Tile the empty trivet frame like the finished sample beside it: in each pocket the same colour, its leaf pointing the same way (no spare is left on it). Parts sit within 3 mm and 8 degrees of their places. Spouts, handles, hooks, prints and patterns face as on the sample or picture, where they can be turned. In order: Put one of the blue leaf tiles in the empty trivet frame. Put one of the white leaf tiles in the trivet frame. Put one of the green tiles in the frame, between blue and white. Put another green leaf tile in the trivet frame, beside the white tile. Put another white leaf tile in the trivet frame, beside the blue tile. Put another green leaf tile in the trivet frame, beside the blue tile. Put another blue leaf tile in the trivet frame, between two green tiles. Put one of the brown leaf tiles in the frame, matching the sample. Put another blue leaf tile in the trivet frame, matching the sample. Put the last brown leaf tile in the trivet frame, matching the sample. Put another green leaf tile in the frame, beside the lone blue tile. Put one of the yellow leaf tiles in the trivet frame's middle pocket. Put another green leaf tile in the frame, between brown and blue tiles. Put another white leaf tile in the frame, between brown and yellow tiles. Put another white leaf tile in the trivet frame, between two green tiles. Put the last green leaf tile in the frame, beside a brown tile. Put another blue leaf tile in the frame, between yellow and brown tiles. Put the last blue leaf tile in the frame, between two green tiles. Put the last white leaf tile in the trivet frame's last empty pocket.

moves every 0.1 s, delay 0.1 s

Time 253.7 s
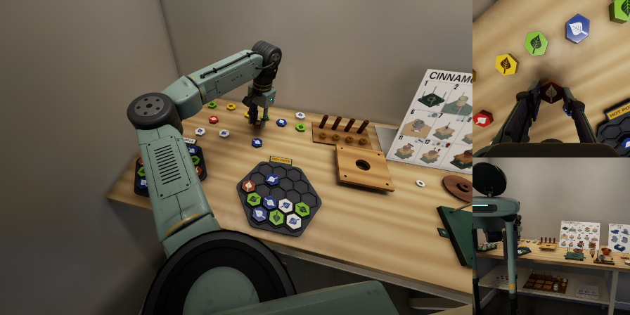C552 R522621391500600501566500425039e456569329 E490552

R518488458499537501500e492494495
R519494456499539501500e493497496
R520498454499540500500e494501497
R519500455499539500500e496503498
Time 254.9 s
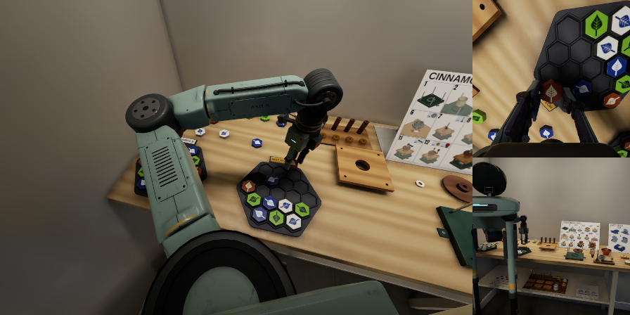C552 R547617334500600501415500447039e457570330 E490552

R519503456499539500500e521505510
R519505457499539500500e524506510
R516507464499535500500e521508509
R512509473500530500500e518509507
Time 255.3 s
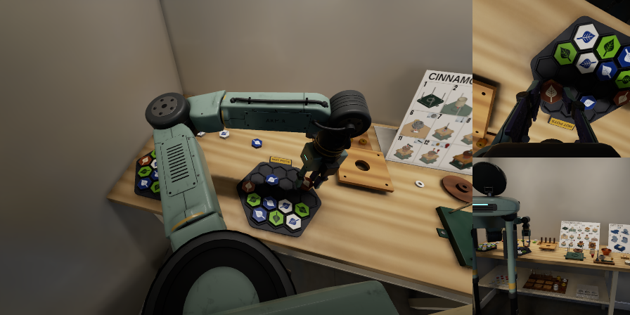C552 R554619317500600501400500498039e466572334 E490552

R507509484500522500500e512507504
R503508492500515500500e504507502
R501504497499507500500e501503501
hold
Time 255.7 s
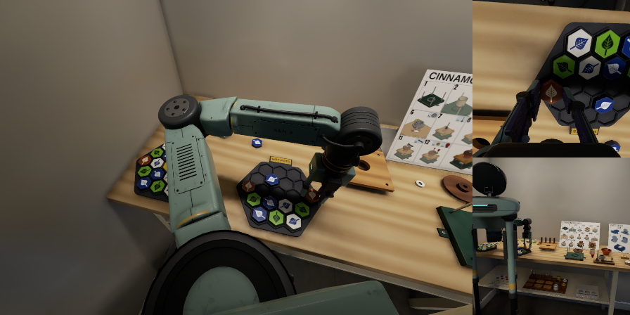C552 R556622312500600500402500522039e470574335 E490552

hold
hold
R500504500
R500508500
R500512500
